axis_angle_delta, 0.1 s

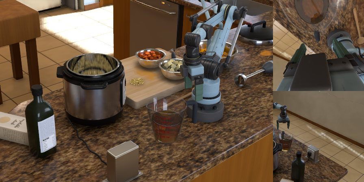R 66 162 191, -10 -4 -99, 35 -94 0, 94. Camera 175 1700 1017, 6 -88 -48, -100 -8 2

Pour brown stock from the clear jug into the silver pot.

position: 0.1 0.0 -0.1
